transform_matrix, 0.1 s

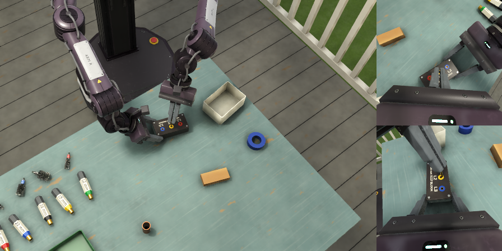R 679 -152 787, 7 68 -73, 99 -11 -1, 60. L 690 -97 842, 39 -36 -85, -68 -73 0, 3. Camera 1333 -458 2116, -41 27 -87, 45 89 7
right matrix: 0.088 0.993 0.074 0.679 0.721 -0.115 0.683 -0.152 0.687 -0.007 -0.727 0.787; gripper: 0.060
left matrix: 0.622 -0.681 0.388 0.690 -0.576 -0.733 -0.362 -0.097 0.530 0.002 -0.848 0.842; gripper: 0.003

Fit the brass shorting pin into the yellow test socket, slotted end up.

right matrix: 0.088 0.993 0.074 0.678 0.722 -0.115 0.682 -0.152 0.686 -0.007 -0.728 0.786; gripper: 0.050
left matrix: 0.624 -0.681 0.383 0.690 -0.579 -0.733 -0.359 -0.097 0.525 0.002 -0.851 0.842; gripper: 0.000
